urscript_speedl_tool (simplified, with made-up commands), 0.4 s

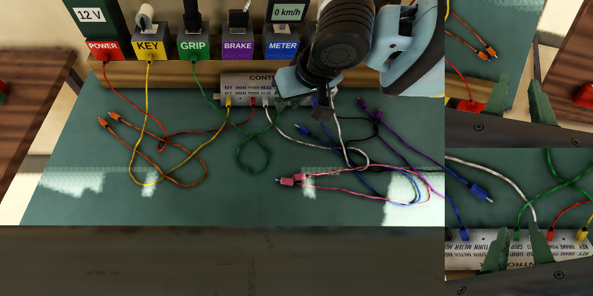R 151 370 329, -6 96 26, -96 2 -27, 27. L -401 260 249, 1 95 31, -100 1 2, 27. Base. Head 0 60. Camera 460, 0 87 50, 100 0 0

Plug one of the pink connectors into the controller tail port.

right: speedl(in_tool([0.096, 0.026, -0.029, -0.20, 0.05, -0.67]), a=5)
right: rq_move(192)
left: speedl(in_tool([0.000, 0.000, 0.000, 0.00, 0.00, 0.00]), a=5)
left: rq_move(192)
set_base([0.000, 0.000, 0.000])
set_head([0.00, 0.00])
